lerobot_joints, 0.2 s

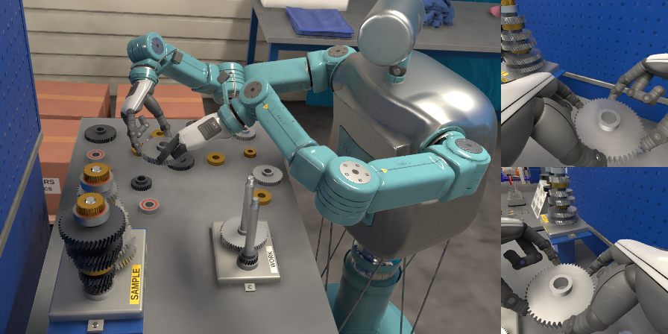R joints 84 21 -31 65 81 -86 14, 635 -103 246, -31 55 -78, 87 49 0, 49, tips 9 3 124, 12 90 125, 6 45 63. L joints 107 13 -82 98 45 -85 129, 605 -49 247, 34 -54 -77, -85 -53 -1, 49, tips 9 -3 124, 12 -89 125, 6 -45 62. Torso joints 219. Base. Camera 869 875 879, -36 -74 -57, -92 38 10
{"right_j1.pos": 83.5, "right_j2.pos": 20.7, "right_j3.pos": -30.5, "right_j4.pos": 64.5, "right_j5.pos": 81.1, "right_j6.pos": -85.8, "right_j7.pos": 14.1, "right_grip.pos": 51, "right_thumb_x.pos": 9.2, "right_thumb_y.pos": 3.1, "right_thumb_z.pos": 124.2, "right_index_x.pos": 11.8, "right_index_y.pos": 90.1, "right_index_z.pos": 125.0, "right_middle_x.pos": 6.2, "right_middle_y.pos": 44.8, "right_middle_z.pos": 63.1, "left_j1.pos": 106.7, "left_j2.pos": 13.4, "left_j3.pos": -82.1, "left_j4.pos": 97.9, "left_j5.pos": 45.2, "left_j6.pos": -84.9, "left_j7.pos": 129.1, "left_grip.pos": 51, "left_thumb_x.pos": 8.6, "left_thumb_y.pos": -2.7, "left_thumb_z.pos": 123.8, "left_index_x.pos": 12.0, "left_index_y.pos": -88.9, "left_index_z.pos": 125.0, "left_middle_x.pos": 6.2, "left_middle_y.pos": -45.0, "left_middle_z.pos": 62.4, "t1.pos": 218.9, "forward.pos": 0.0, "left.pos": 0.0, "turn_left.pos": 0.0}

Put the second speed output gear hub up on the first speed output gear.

{"right_j1.pos": 86.2, "right_j2.pos": 18.4, "right_j3.pos": -30.6, "right_j4.pos": 59.7, "right_j5.pos": 83.9, "right_j6.pos": -88.8, "right_j7.pos": 9.4, "right_grip.pos": 36, "right_thumb_x.pos": 15.2, "right_thumb_y.pos": 20.0, "right_thumb_z.pos": 124.5, "right_index_x.pos": 16.6, "right_index_y.pos": 71.4, "right_index_z.pos": 125.0, "right_middle_x.pos": 6.3, "right_middle_y.pos": 44.9, "right_middle_z.pos": 63.1, "left_j1.pos": 107.6, "left_j2.pos": 10.8, "left_j3.pos": -81.7, "left_j4.pos": 96.9, "left_j5.pos": 44.8, "left_j6.pos": -88.4, "left_j7.pos": 132.2, "left_grip.pos": 35, "left_thumb_x.pos": 15.3, "left_thumb_y.pos": -20.9, "left_thumb_z.pos": 124.1, "left_index_x.pos": 16.2, "left_index_y.pos": -70.9, "left_index_z.pos": 125.0, "left_middle_x.pos": 6.2, "left_middle_y.pos": -45.0, "left_middle_z.pos": 62.3, "t1.pos": 219.0, "forward.pos": -0.1, "left.pos": -0.2, "turn_left.pos": 0.0}
